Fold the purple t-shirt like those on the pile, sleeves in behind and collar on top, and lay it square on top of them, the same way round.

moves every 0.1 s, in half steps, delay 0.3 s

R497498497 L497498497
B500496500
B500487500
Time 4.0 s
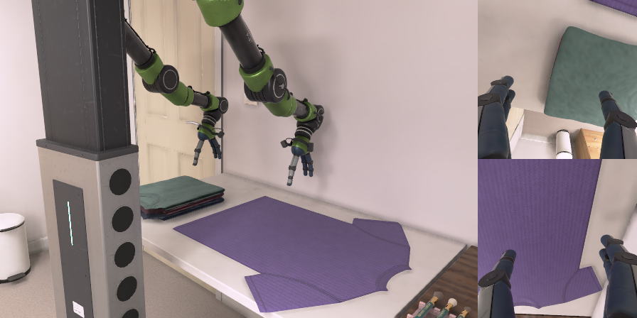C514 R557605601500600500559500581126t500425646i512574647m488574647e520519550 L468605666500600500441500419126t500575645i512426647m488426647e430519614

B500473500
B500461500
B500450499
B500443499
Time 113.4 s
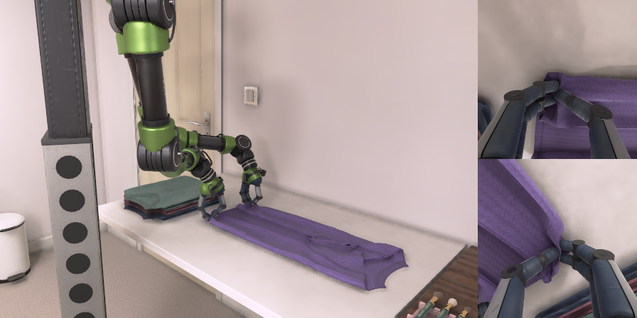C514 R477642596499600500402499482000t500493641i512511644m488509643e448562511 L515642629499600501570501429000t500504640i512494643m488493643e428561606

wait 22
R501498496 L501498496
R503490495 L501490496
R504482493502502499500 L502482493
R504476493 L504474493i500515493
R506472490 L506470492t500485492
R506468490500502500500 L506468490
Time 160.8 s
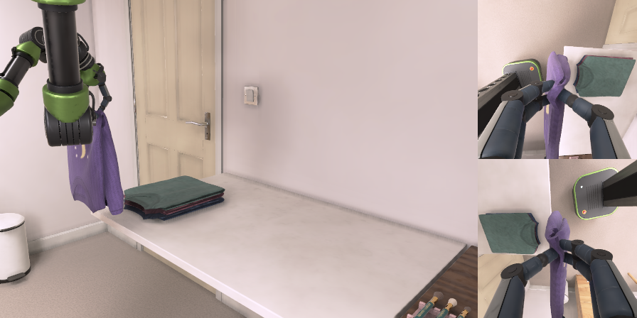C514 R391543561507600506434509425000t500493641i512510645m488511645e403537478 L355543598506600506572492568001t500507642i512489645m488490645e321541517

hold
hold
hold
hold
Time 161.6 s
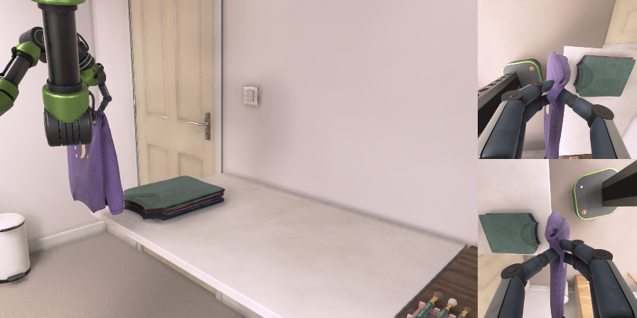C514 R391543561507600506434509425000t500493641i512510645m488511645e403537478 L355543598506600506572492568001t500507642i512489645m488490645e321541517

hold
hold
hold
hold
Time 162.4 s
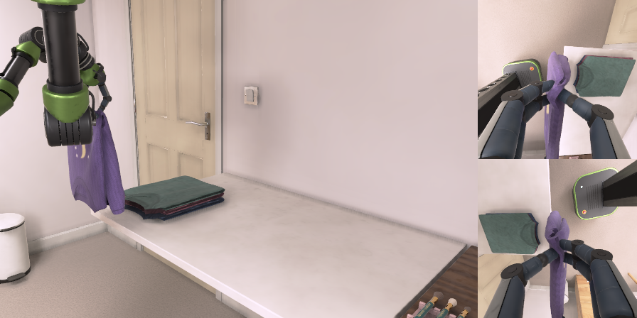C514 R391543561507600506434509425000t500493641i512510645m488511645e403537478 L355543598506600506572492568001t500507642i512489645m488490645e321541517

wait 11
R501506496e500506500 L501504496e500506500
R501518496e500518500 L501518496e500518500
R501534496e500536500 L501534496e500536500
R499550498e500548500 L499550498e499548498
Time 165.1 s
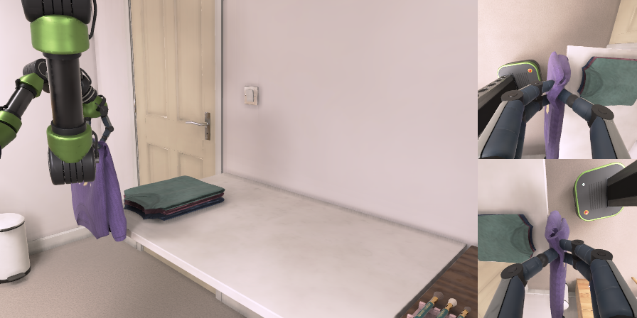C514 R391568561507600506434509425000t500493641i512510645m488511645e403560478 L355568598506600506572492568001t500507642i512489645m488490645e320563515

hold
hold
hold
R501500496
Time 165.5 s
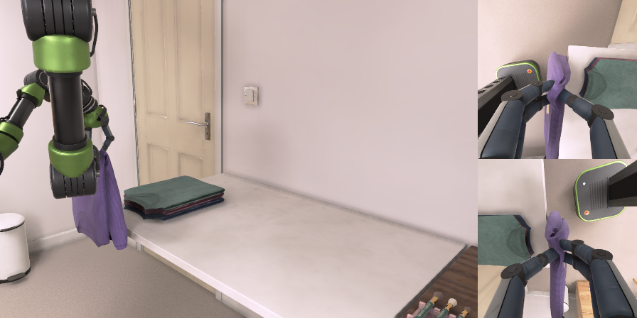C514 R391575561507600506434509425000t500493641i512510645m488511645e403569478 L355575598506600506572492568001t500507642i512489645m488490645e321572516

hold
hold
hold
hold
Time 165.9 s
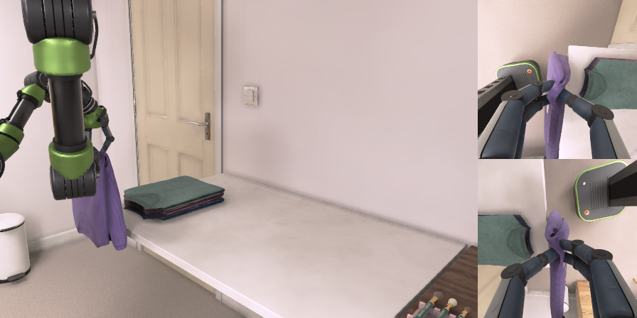C514 R391575561507600506434509425000t500493641i512510645m488511645e402570479 L355575598506600506572492568001t500507642i512489645m488490645e321573517

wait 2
B501500500
B502499500
B503499500
B504499500
B505499500
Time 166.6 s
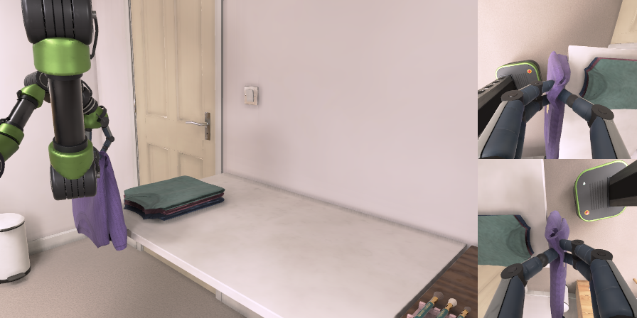C514 R391575561507600506434509425000t500493641i512510645m488511645e403570479 L355575598506600506572492568001t500507642i512489645m488490645e321573517

B506499500
B507499500
B508499500
B509498500
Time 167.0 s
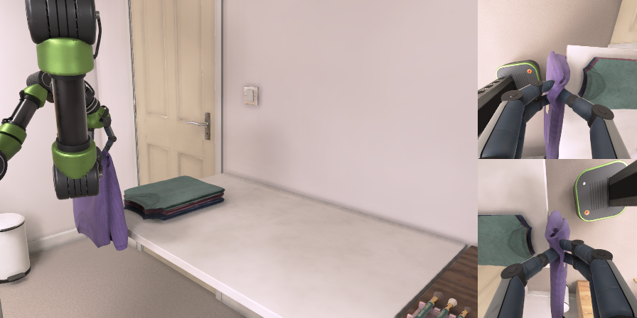C514 R392575563507600506434509425000t500493641i512510645m488511645e404570480 L356575599506600506572492568001t500507642i512489645m488490645e322573518

B509498500
B510498500
B511498500
B512497500
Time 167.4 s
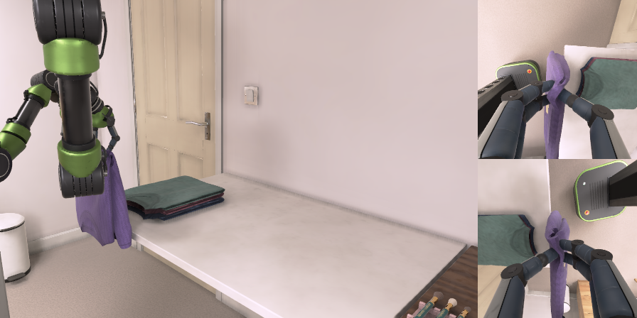C514 R394575565507600506434509425000t500493641i512510645m488511645e406570482 L359575602506600506572492568001t500507642i512489645m488490645e324573520

B512497500
B513497500
B514497500
B514497501
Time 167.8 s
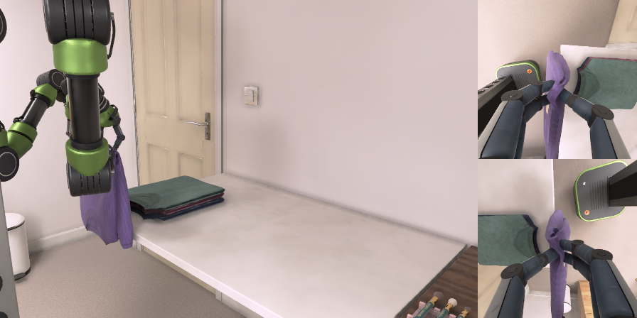C514 R398575568507600506434509425000t500493641i512510645m488511645e409570485 L362575605506600506572492568001t500507642i512489645m488490645e328573523

L499498498 B514497500
B515497500
B516497500
B516497500
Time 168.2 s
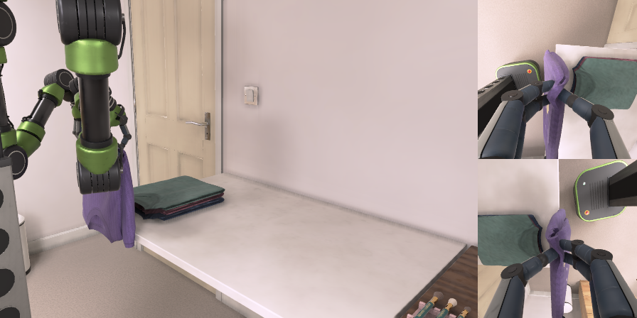C514 R402575572507600506434509425000t500493641i512510645m488511645e414570489 L366575609506600506572492569001t500507642i512489645m488490645e332573527

B517497500
B517497500
B517496500
B517496500
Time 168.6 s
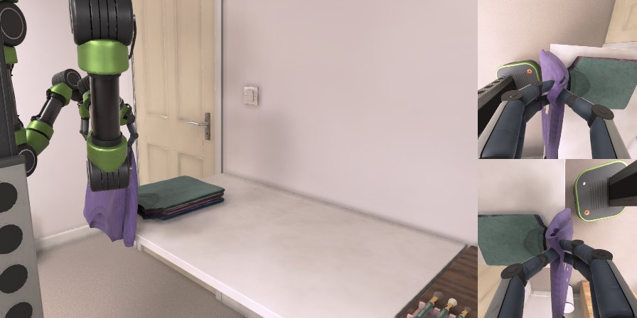C514 R407575577507600506434509425000t500493641i512510645m488511645e418570494 L371575614506600506572492568001t500507642i512489645m488490645e336573532

B518496500
B518497500
B517497500
B517497500
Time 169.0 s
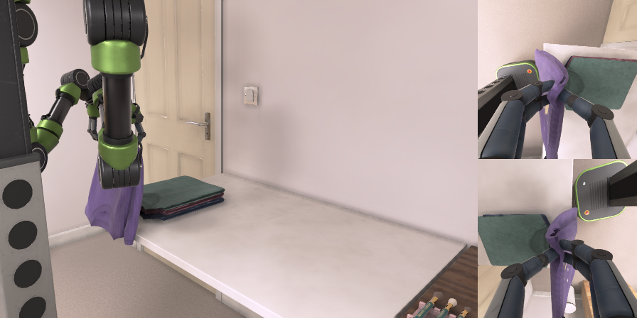C514 R412575583507600506434509425000t500493641i512510645m488511645e424570499 L376575619506600506572492569001t500507642i512489645m488490645e342573537

B517496500
B518496500
B517496500
B517497500
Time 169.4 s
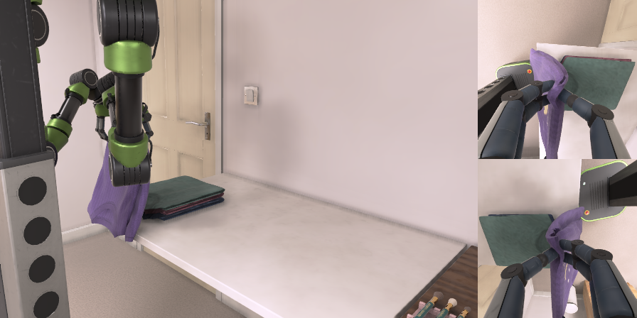C514 R417575588507600506434509425000t500493641i512510645m488511645e429570505 L381575625506600506572492569001t500507642i512489645m488490645e347573543

B517497500
B517497500
B516496500
B515497500
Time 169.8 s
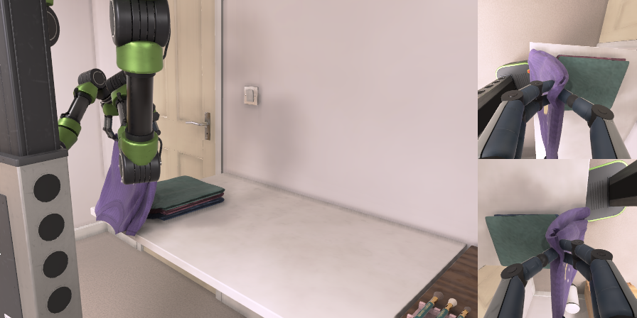C514 R423575593507600506434509425000t500493641i512510645m488511645e434570510 L387575630506600506572492569001t500507642i512489645m488490645e352573548

B515497500
B514497500
B514497500
B514497500
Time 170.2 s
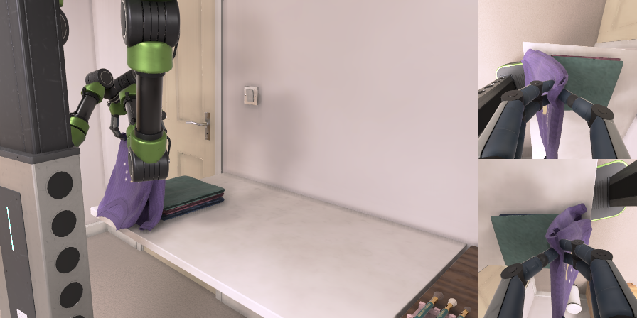C514 R428575598507600506434509425000t500493641i512510645m488511645e439570515 L392575635506600506572492569001t500507642i512489645m488490645e357573553

B513497500
B512498500
B511498500
B511498500
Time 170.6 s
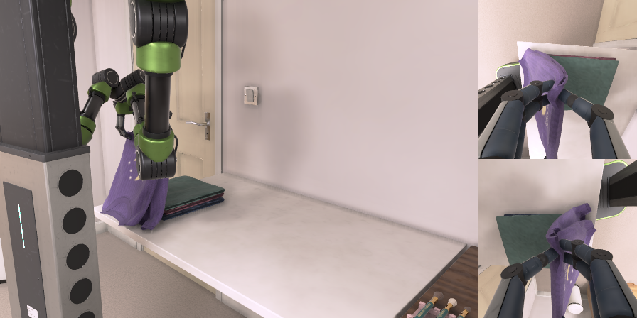C514 R432575602507600506434509425000t500493641i512510645m488511645e443570519 L396575639506600506572492569001t500507642i512489645m488490645e362573557

B510498500
B509498500
B508498500
B507498500
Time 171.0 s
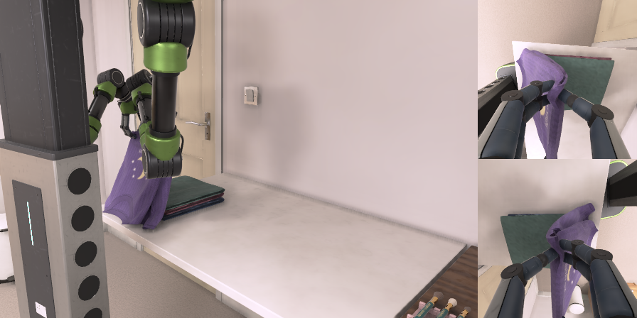C514 R435575606507600506434509425000t500493641i512510645m488511645e447570522 L399575642506600506572492569001t500507642i512489645m488490645e365573561

B506499500
B505499500
B505499500
B504499500
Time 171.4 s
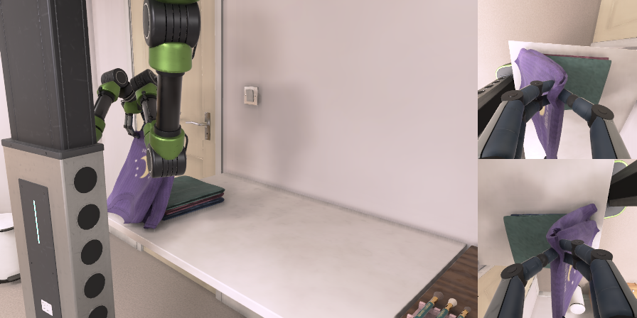C514 R438575608507600506434509425000t500493641i512510645m488511645e449570525 L402575645506600506572492569001t500507642i512489645m488490645e368573563

hold
B501500500
hold
hold
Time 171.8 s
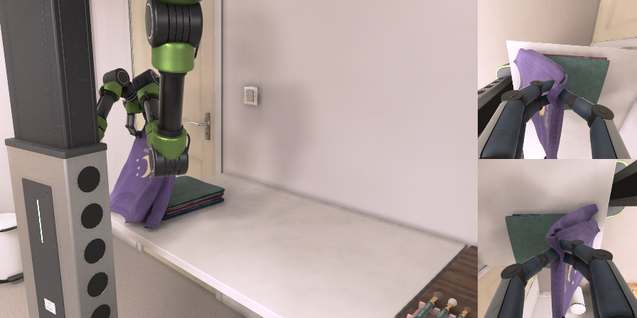C514 R439575609507600506434509425000t500493641i512510645m488511645e451570526 L403575646506600506572492569001t500507642i512489645m488490645e369573564

hold
hold
hold
hold
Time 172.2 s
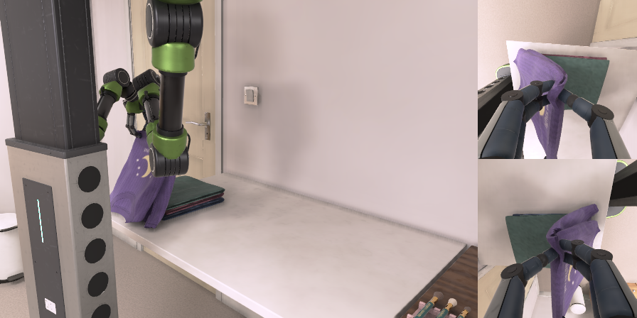C514 R439575609507600506434509425000t500493641i512510645m488511645e451570527 L403575646506600506572492569001t500507642i512489645m488490645e369573565

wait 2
B501500500
B504499500
B507498500
B510497500
B512497500
B514496500
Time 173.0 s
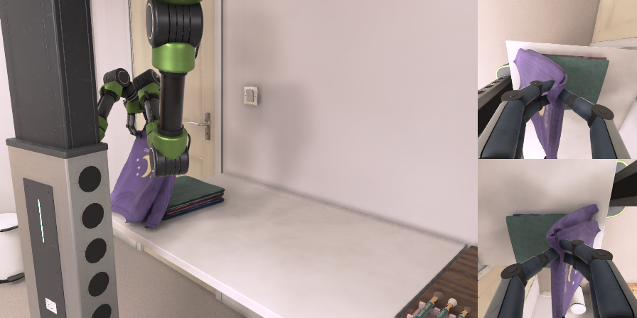C514 R439575610507600506434509425000t500493641i512510645m488511645e452570527 L403575646506600506572492569001t500507642i512489645m488490645e370573565

B514496500
B514496500
B513497500
B511497500
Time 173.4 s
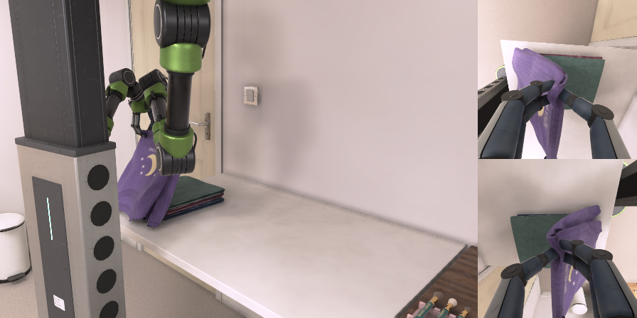C514 R444575614507600506434509425000t500493641i512510645m488511645e455570530 L408575650506600506572492569001t500507642i512489645m488490645e373573568

B508498500
B505499500
hold
hold
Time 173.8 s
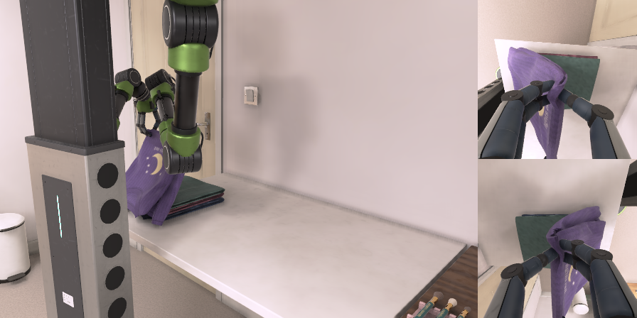C514 R448575617507600506434509425000t500493641i512510645m488511645e460570534 L412575654506600506572492569001t500507642i512489645m488490645e378573572

hold
hold
hold
hold
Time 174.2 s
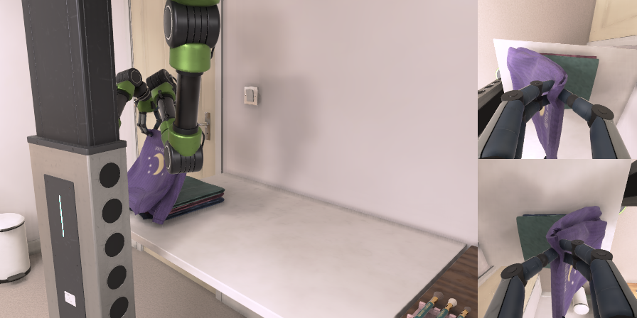C514 R448575618507600506434509425000t500493641i512510645m488511645e460570535 L412575654506600506572492569001t500507642i512489645m488490645e379573573

hold
hold
hold
hold
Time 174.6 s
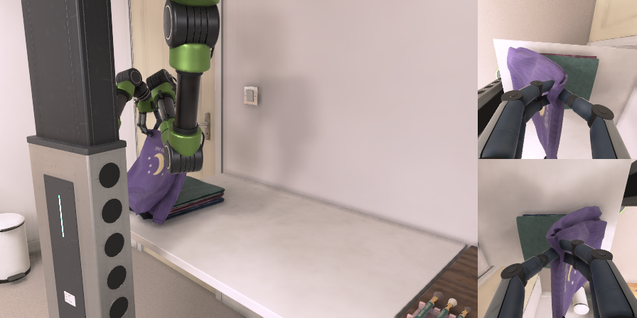C514 R449575618507600506434509425000t500493641i512510645m488511645e460570535 L413575655506600506572492569001t500507642i512489645m488490645e379573573

hold
hold
R510508506497500503500 L508508506497500503500
R516516514494500508500 L516518514495500505500
R524524520490500509500 L523526521492500509500
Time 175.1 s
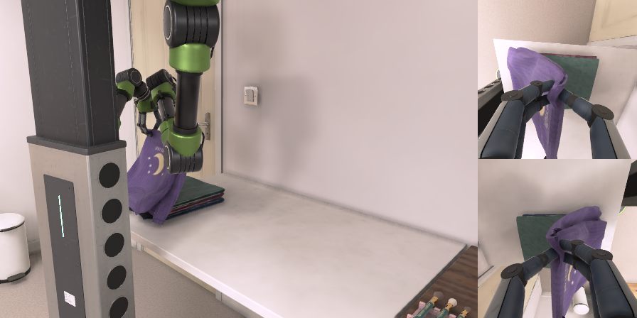C514 R448575618507600506434509425000t500493641i512510645m488511645e460570535 L412575654506600506572492569001t500507642i512489645m488490645e379573573

R526528524490500509500 L526528524492500509500
R527530523490498509500 L526528524492500509500
R527532521492498509500 L525530522492498509500
R527532521493500510500 L525530522492498509500
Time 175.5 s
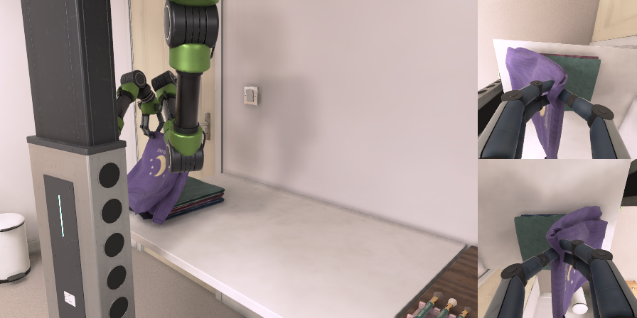C514 R450578620503600503434505425000t500493641i512510645m488511645e461569536 L414578656503600503573495569001t500507642i512489645m488490645e379573576

R526532524493500510500 L525532522492498509500
R527532523492500509500 L527532523492500509500i500518492
R528534525492500509500 L528534525492500509500
R528536525492500509500 L528534525491500511500
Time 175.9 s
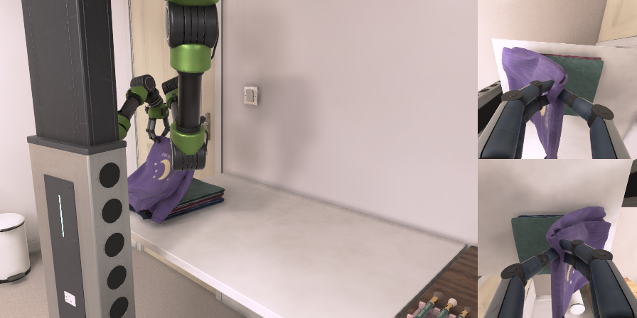C514 R455584625497600497434496425000t500494641i512510645m488511645e463569539 L419584661497600497572504569001t500507642i512489645m488490645e382573581

R528536525491500511500 L528536525491500511500
R530538525491500511500 L528538525491500511500
R530540525491500511500 L529540527490500509500
R530542527490500509500 L529542527490498509500m500518491
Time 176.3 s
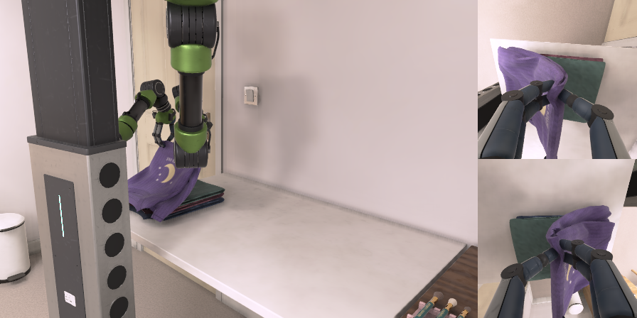C514 R460590629492599492435488425000t500494641i512510645m488511645e465568542 L424590666491599492572512568001t500507642i512489645m488490645e385572587

R531542529490500509500 L529542527490498509500
R530542527490500509500t500517491 L529542527493500510500
R529542527493500510500 L528542525492500509500
R527540523493500510500 L528540525492500509500
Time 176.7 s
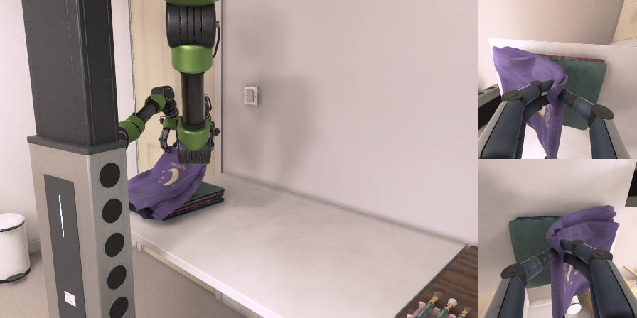C514 R464596633486598486436481426000t500494641i512510645m488511645e467566546 L428596670486598486571520568000t500507641i512489645m488490645e388570593

R525538522493500510500 L526538524492500509500
R525536522492500509500i500482492 L523536521492500509500
R523536521492500509500 L523534521492500509500
R523534521492500509500 L520534519492498509500
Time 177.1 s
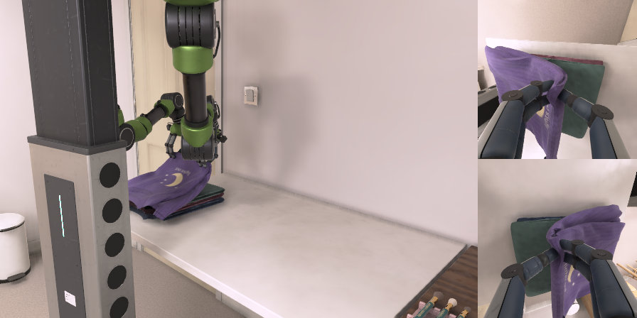C514 R469604639480596480437471427000t500494641i512510645m488512645e470564552 L433605675480596480569528566000t500507641i512489645m488490645e393568599

R521534517492500509500t500517491m500482491 L520532519492498509500
R521532517494500508500 L520532519494500508500
R519532517494500508500i500482491 L519530517494500508500
R519530515493500506500 L519530515493500506500
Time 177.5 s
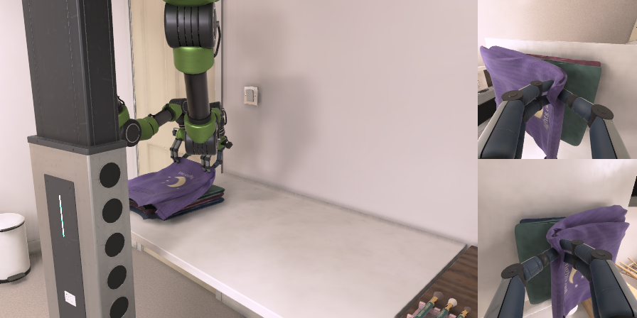C514 R473611642475593475439464429000t500494641i512510645m488512645e472561557 L437611679475593475567536565000t500507641i512489645m488490645e397565606

R517530516493500506500 L517530516493500506500
R517530516493500506500 L517530516493500506500
R516528514494500508500 L515528515494500508500
R516528514494500508500 L516526514494500508500
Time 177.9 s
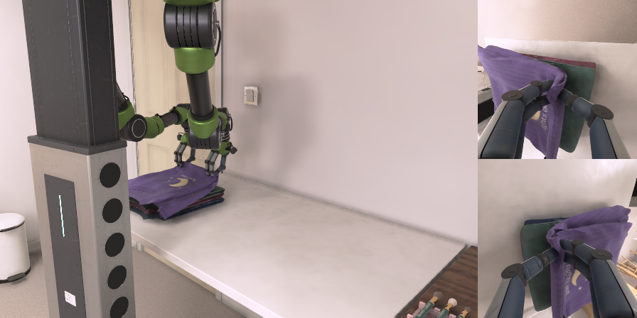C514 R476616645471591471441459431000t500494641i512510645m488512645e474558563 L440616681471591471566541563000t500507641i512489645m488490645e401562611

R515524510495500505500 L513524511495500505500
R510516507497500503500 L510516507497500503500
hold
hold
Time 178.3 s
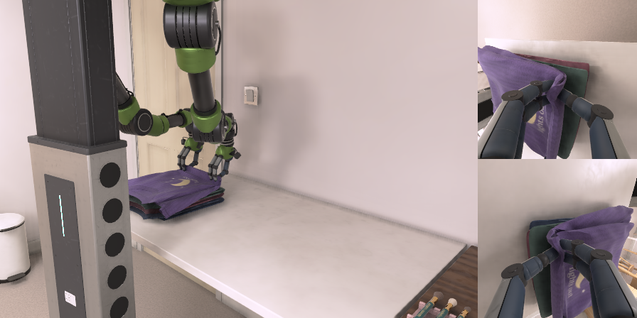C514 R479622648467588467443453433000t500494641i512510645m488512645e477554569 L443622685466588467564547561000t500507641i512489645m488490645e405558617

hold
hold
hold
hold
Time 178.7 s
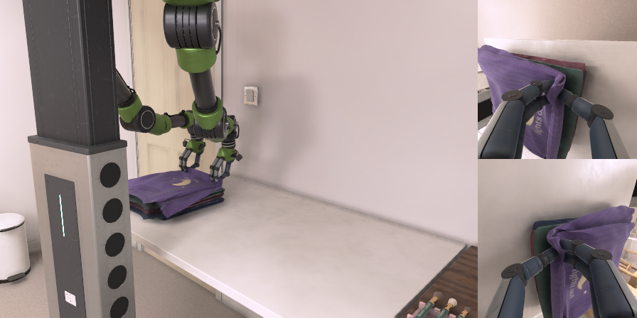C514 R480623649466587465443451433000t500494641i512510645m488512645e478551572 L443623686465587466563549560000t500507641i512489645m488490645e407555620

R502500499 L502500499
R504502499501498502500 L502502499498502499500
R506502500 L502502499
R509504502 L502502499498500501500
R507504502 L504502501
R507504502498498501500 L504504501
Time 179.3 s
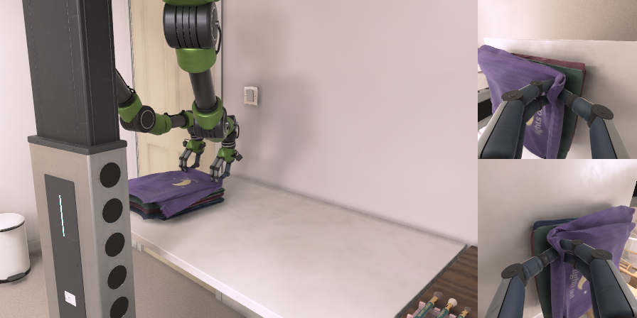C514 R480624649466587465444452433000t500494641i512510645m488512645e478551572 L444624686466587466563548560000t500507641i512489645m488490645e407555620

R507504502 L504504501500498500500
R507504502 L504504499
R507504502500498500500 L504504499500496500500
R507502502 L504504499
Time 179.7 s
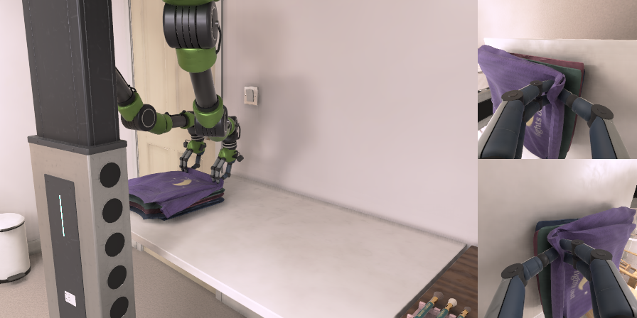C514 R481624650465587465445451433000t500494641i512510645m488512645e479550573 L444624686465587465563549560000t500507641i512489645m488490645e408554621

hold
hold
L501500498
L501500498500500500500
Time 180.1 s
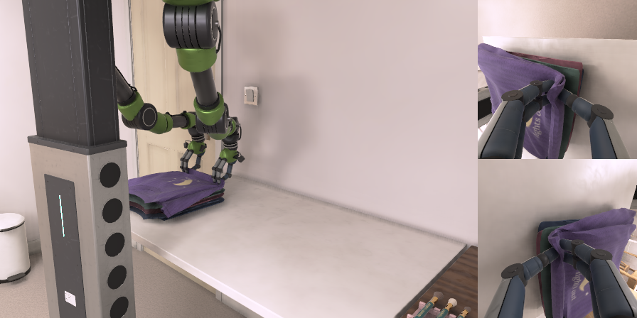C514 R482625651466587464445450433000t500494641i512510645m488512645e479547575 L445625686466587464562550560001t500507641i512489645m488490645e409553622

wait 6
Rt500512494i500486494m500486494 Lt500487493i500514493m500514493
Rt500497500i500500498m500499498 Lt500502500i500501498m500500498
Rt500482504i500513501m500512501 Lt500517504i500488501m500487501
Rt500479504i500517501m500515501 Lt500521504i500485501m500484501
Rt500479504i500517502m500516502 Lt500520503i500484502m500483502
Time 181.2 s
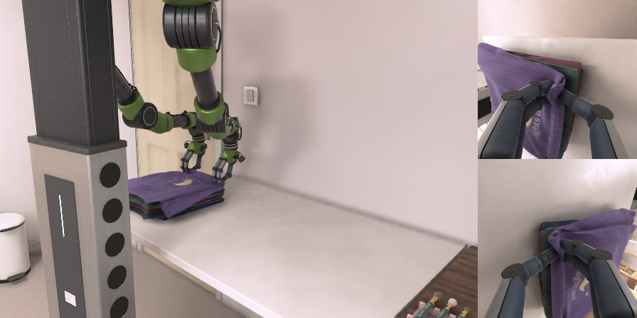C514 R482625651466587464446450432000t500494641i512510645m488512645e480547576 L445625686466587464562550560001t500507641i512488645m488489645e409553623

Rt500490502i500509501m500508501 Lt500512501i500490501m500492501
Rt500498500i500503500 Li500497500
Rt500501500 Lt500501500
R502496499 L502496499t500498500i500501500
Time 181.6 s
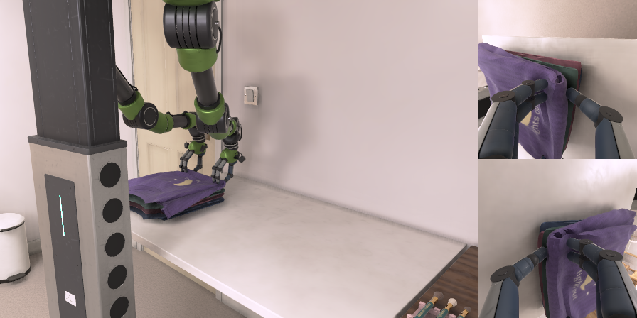C514 R483626651466587464446450432034t500474645i512525646m488524646e480547576 L445625687466587464562550561032t500525645i512475646m488475646e409553623

R507492502 L505492503t500498500
R507488504502500499500 L507486504502500499500
R508484506 L508484506503500497500
R507482504503500497500 L508480506
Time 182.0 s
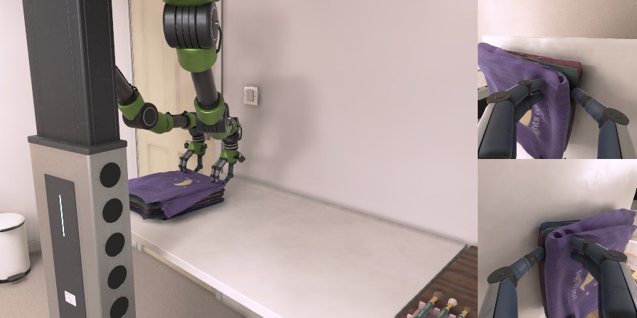C514 R483625651466587464446450432039t500471646i512528646m488527647e480547576 L445625687466587464562550561041t500530646i512472646m488472647e409553623

R507478504505500496500 L507480504503500497500
R507476502505500495500 L505476505505500495500
R507474502507498496500 L505474503505502495500
R505472503507496494500 L505470503506504492500
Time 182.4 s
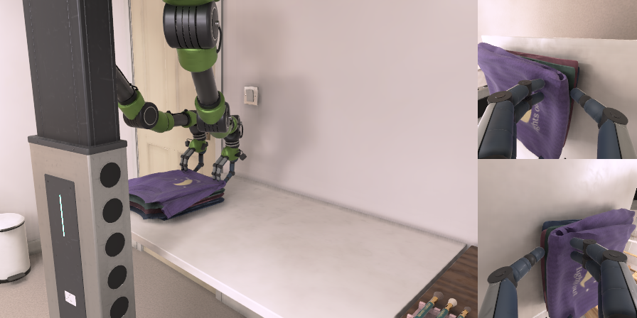C514 R484623652467587465445452432039t500471646i512527646m488527647e480547576 L447623688467588465563548561040t500529646i512472647m488472647e409552623

R505468503509496495500 L505466503506504492500
R505464503510494493500 L505464503507506490500
R504462501512494492500 L505460503507506490500
R502468499509494493500 L502468499506506490500
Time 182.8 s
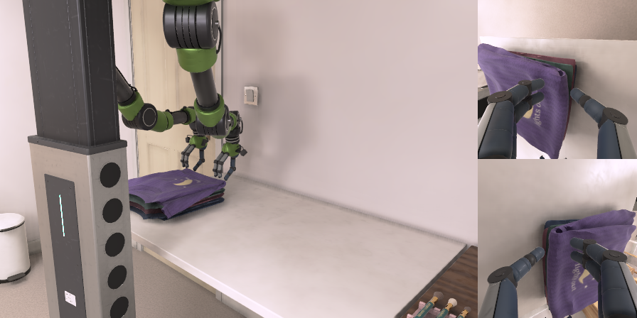C514 R485620653469589468445455430039t500471646i512528646m488527647e480549574 L448620689469589467565545562040t500529646i512472647m488472647e409553622

R501480498505496496500
L499492498
hold
hold
